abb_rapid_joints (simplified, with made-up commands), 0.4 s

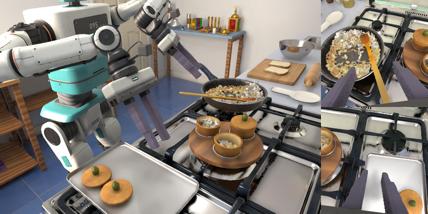R joints 87 60 -79 97 -116 78 53, 607 -374 163, 53 -14 -84, -27 -96 -1, 30. L joints 114 4 -107 89 -110 84 103, 585 7 209, 68 19 -71, 27 -96 0, 80. Torso joints 381. Base. Camera 811 -785 493, -38 80 -47, 91 42 -3
T_ROB_R: MoveAbsJ [87.4,60.1,-78.5,97.2,-116.2,78.4,53.0], v10, fine, tool0;
T_ROB_R: g_MoveTo 29.6;
T_ROB_L: MoveAbsJ [113.7,3.7,-106.6,89.2,-110.2,83.9,103.0], v10, fine, tool0;
T_ROB_L: g_MoveTo 79.6;
Set_torso [381.0];
Set_base [0.0,0.0,0.0];

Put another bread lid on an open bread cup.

T_ROB_R: MoveAbsJ [84.6,72.7,-77.4,102.2,-115.2,78.7,53.9], v300, fine, tool0;
T_ROB_L: MoveAbsJ [113.7,3.7,-106.6,89.2,-110.3,83.9,102.9], v10, fine, tool0;
Set_base [0.0,0.1,0.0];
